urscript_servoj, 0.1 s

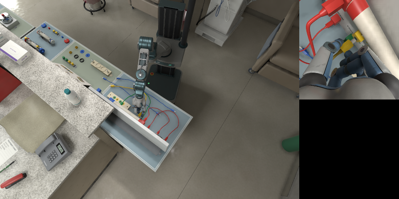R joints 31 -38 27 98 2 27 106, 731 -30 949, 48 3 -88, -15 -98 -11, 10, tips 0 -33 167, -17 0 125, 0 -4 145, 23 0 95. Torso joints 580. Base. Camera 1149 227 2247, -39 -14 -91, -29 96 -3
servoj([0.5409, -0.6687, 0.4632, 1.7087, 0.0389, 0.4681, 1.8551])
rq_move(239)
set_thumb([0.000, -0.033, 0.167])
set_index([-0.017, 0.000, 0.125])
set_middle([0.000, -0.004, 0.145])
set_ring([0.023, 0.000, 0.095])
set_torso([0.580])
set_base([0.000, 0.000, 0.0000])

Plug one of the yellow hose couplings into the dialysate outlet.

servoj([0.5358, -0.6560, 0.4785, 1.6846, 0.0344, 0.4760, 1.8503])
rq_move(255)
set_thumb([0.000, -0.016, 0.163])
set_index([-0.020, 0.000, 0.121])
set_middle([0.000, -0.020, 0.132])
set_ring([0.023, 0.000, 0.099])
set_base([0.000, 0.000, 0.0001])
